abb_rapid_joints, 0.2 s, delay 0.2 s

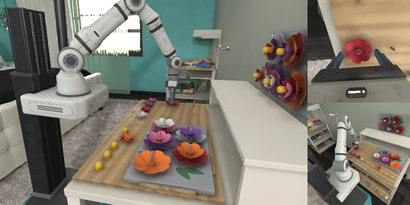R joints -30 41 103 -2 33 33, 580 268 806, 0 0 -100, -3 -100 0, 94. Torso joints 488. Base. Camera 647 -823 1148, -16 94 -32, 99 17 1
MoveAbsJ [-29.8,41.3,103.4,-2.2,32.8,33.1], vmax, fine, tool0;
g_MoveTo 94.5;
Set_torso [488.0];
Set_base [0.0,0.0,0.0];

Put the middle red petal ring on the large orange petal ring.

MoveAbsJ [-29.7,42.6,103.1,-2.2,31.5,32.9], vmax, fine, tool0;
